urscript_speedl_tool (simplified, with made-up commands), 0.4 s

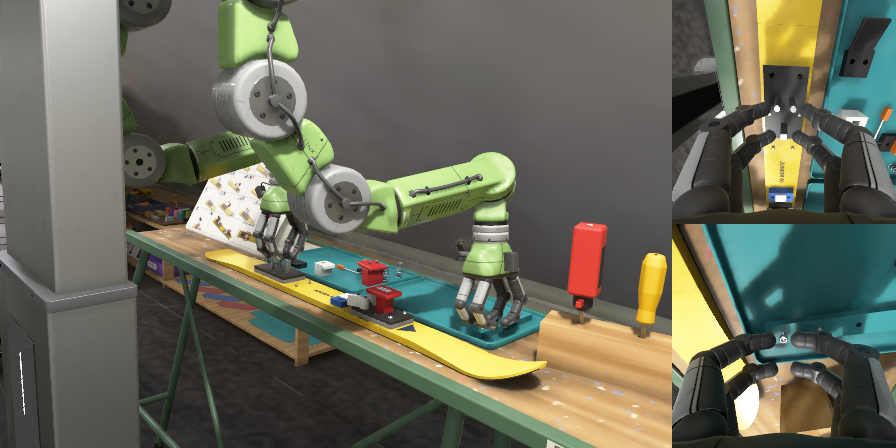R 280 367 952, 6 99 -12, 83 1 56, 14, tips 18 -15 130, 18 15 130, -18 14 130, -18 -15 130. L -106 323 1237, 0 100 1, 75 0 67, 33, tips 18 26 146, 18 -23 146, -18 -17 146, -18 18 146. Base. Camera 1249, 1 20 98, 100 -4 0

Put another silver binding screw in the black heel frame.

right: speedl(in_tool([0.000, 0.000, 0.000, 0.00, 0.00, 0.00]), a=5)
right: rq_move(226)
right: set_thumb([0.000, 0.000, 0.000])
right: set_index([0.000, 0.000, 0.000])
right: set_middle([0.000, 0.000, 0.000])
right: set_ring([0.000, 0.000, 0.000])
left: speedl(in_tool([0.159, -0.001, -0.050, -0.01, -0.02, -0.52]), a=5)
left: rq_move(184)
left: set_thumb([0.000, -0.005, 0.000])
left: set_index([0.000, 0.003, 0.000])
left: set_middle([0.000, -0.003, -0.001])
left: set_ring([0.000, 0.000, 0.000])
set_base([0.000, 0.000, 0.000])
